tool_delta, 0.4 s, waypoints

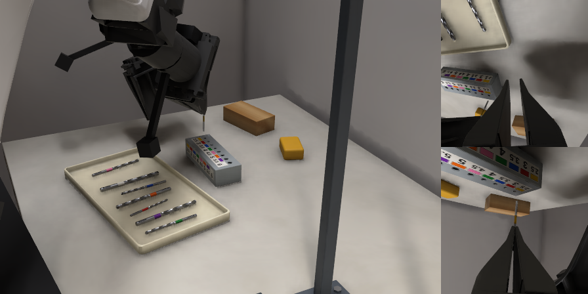R -29 336 815, 39 58 72, -88 0 48, 1. L -114 356 846, 38 91 -16, -38 31 87, 12. Camera 417, 0 44 90, 100 0 0

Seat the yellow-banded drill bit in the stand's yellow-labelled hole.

R508498501500497500499
